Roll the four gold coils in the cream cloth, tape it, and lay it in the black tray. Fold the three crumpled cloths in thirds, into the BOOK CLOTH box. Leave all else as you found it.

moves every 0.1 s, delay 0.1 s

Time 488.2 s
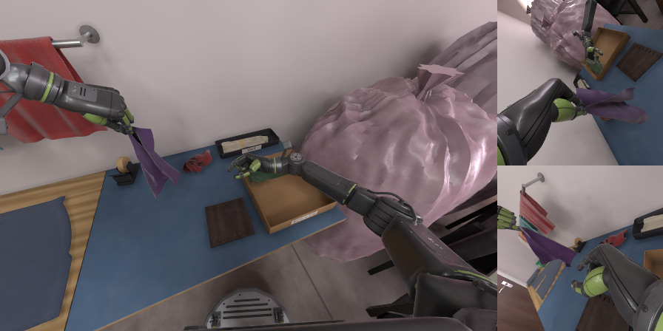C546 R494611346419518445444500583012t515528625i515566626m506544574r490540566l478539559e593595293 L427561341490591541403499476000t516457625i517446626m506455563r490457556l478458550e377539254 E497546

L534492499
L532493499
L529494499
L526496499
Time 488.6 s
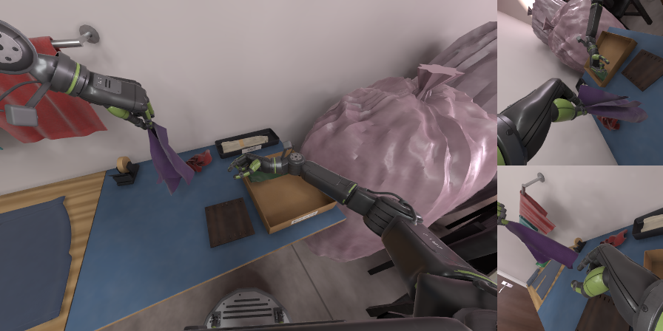C546 R494610346419518445444500583012t515528625i515566626m506544574r490540566l478539559e592595293 L441558341490591541403500476000t516457625i517446626m506455563r490457556l478458550e380534260 E497546

L521497499e507491509
L516498499
L511498499
L507499499
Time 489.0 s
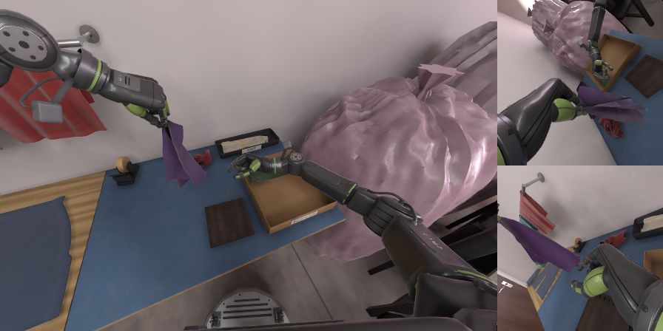C546 R494610346419518445444500583012t515528625i515566626m506544574r490540566l478539559e592595293 L450557341490591541403500476000t516457625i517446626m506455563r490457556l478458550e383531264 E497546

L504499498
hold
L501499499
hold
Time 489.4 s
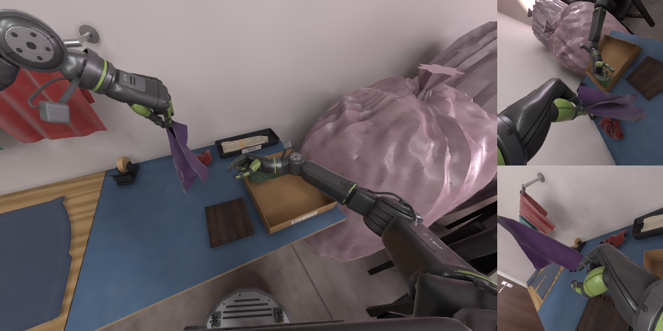C546 R494610346419518445444500583012t515528625i515566626m506544574r490540566l478539559e592595293 L452557341490591541403500476000t516457625i517446626m506455563r490457556l478458550e383530265 E497546

hold
hold
hold
hold
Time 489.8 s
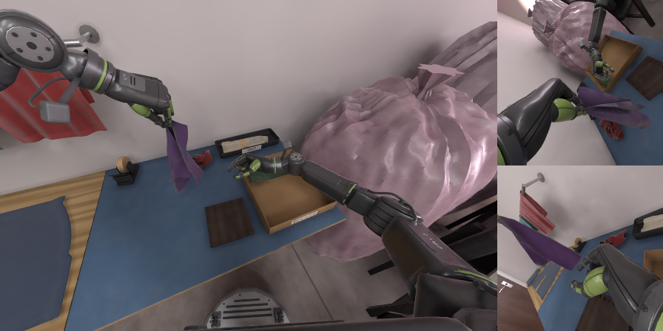C546 R494610346419518445444500583012t515528625i515566626m506544574r490540566l478539559e592595293 L452557341490591541403500476000t516457625i517446626m506455563r490457556l478458550e383530265 E497546

hold
hold
hold
hold
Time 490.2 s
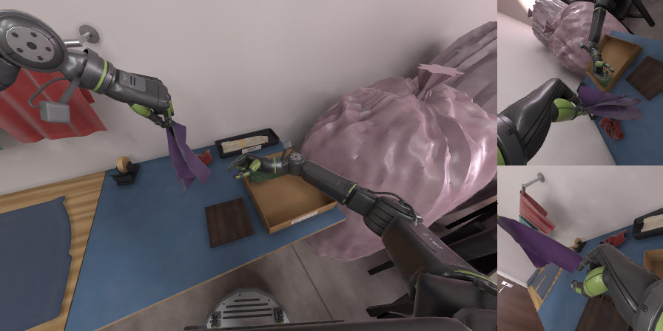C546 R494610346419518445444500583012t515528625i515566626m506544574r490540566l478539559e592595293 L452557341490591541403500476000t516457625i517446626m506455563r490457556l478458550e383530265 E497546

hold
hold
hold
hold
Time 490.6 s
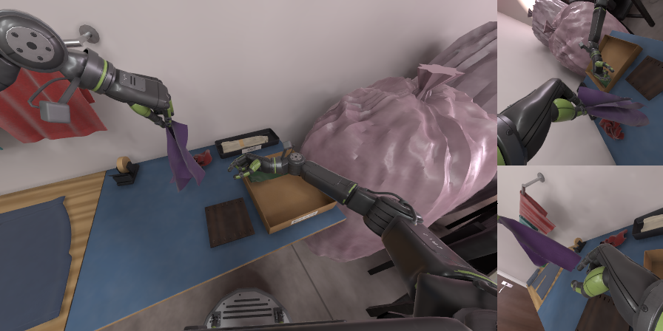C546 R494610346419518445444500583012t515528625i515566626m506544574r490540566l478539559e592595293 L452557341490591541403500476000t516457625i517446626m506455563r490457556l478458550e383530265 E497546

hold
hold
hold
hold
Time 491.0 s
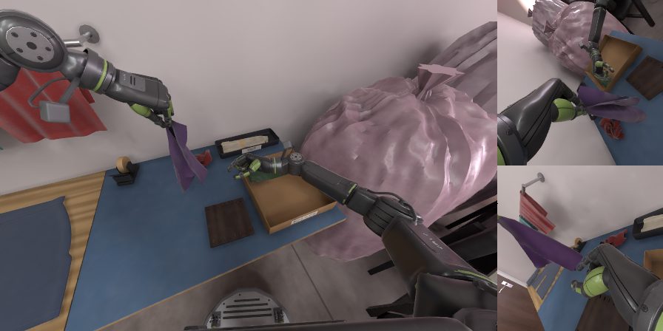C546 R494610346419518445444500583012t515528625i515566626m506544574r490540566l478539559e592595293 L452557341490591541403500476000t516457625i517446626m506455563r490457556l478458550e383530265 E497546

hold
hold
hold
hold
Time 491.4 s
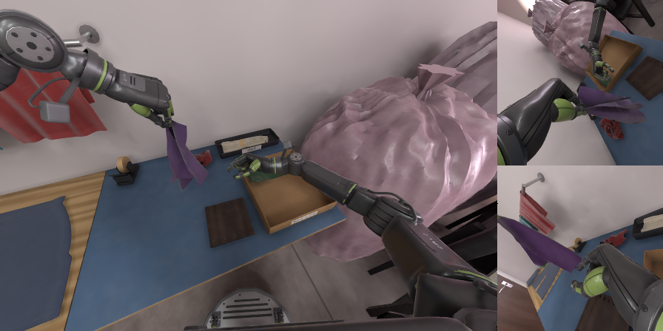C546 R494610346419518445444500583012t515528625i515566626m506544574r490540566l478539559e592595293 L452557341490591541403500476000t516457625i517446626m506455563r490457556l478458550e383530265 E497546

hold
hold
hold
hold
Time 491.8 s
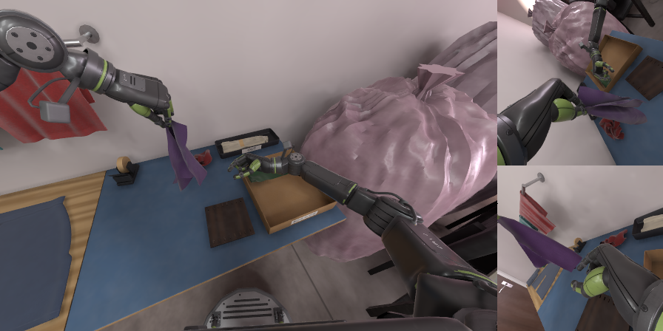C546 R494610346419518445444500583012t515528625i515566626m506544574r490540566l478539559e592595293 L452557341490591541403500476000t516457625i517446626m506455563r490457556l478458550e383530265 E497546

hold
hold
hold
hold
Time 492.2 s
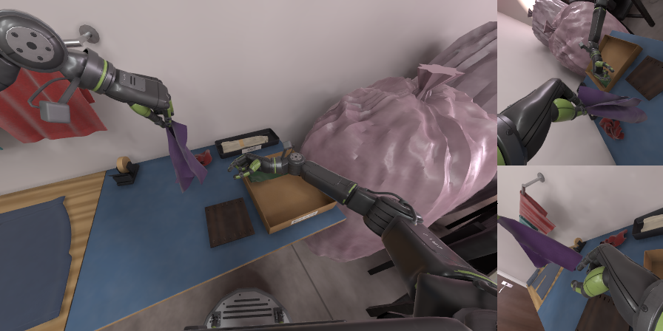C546 R494610346419518445444500583012t515528625i515566626m506544574r490540566l478539559e592595293 L452557341490591541403500476000t516457625i517446626m506455563r490457556l478458550e383530265 E497546

hold
hold
hold
hold
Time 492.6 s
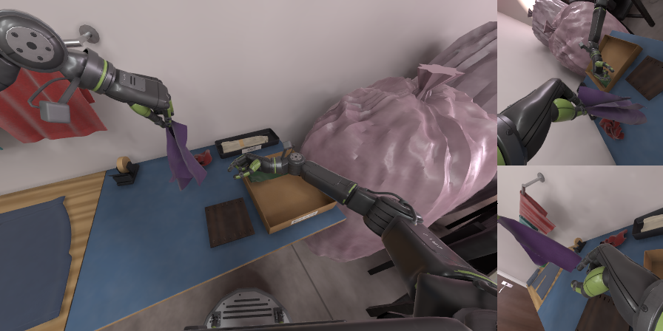C546 R494610346419518445444500583012t515528625i515566626m506544574r490540566l478539559e592595293 L452557341490591541403500476000t516457625i517446626m506455563r490457556l478458550e383530265 E497546

hold
hold
hold
hold
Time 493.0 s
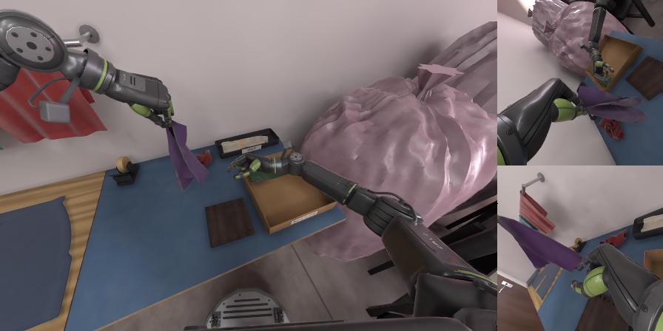C546 R494610346419518445444500583012t515528625i515566626m506544574r490540566l478539559e592595293 L452557341490591541403500476000t516457625i517446626m506455563r490457556l478458550e383530265 E497546

hold
hold
hold
hold
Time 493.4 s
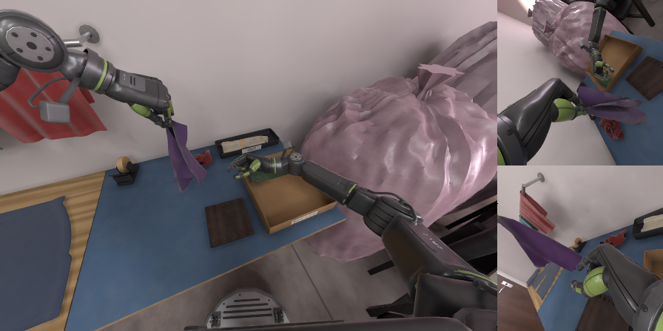C546 R494610346419518445444500583012t515528625i515566626m506544574r490540566l478539559e592595293 L452557341490591541403500476000t516457625i517446626m506455563r490457556l478458550e383530265 E497546

hold
hold
hold
hold
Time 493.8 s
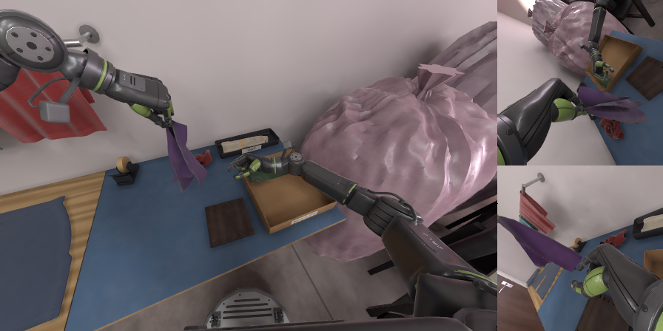C546 R494610346419518445444500583012t515528625i515566626m506544574r490540566l478539559e592595293 L452557341490591541403500476000t516457625i517446626m506455563r490457556l478458550e383530265 E497546

hold
hold
hold
hold
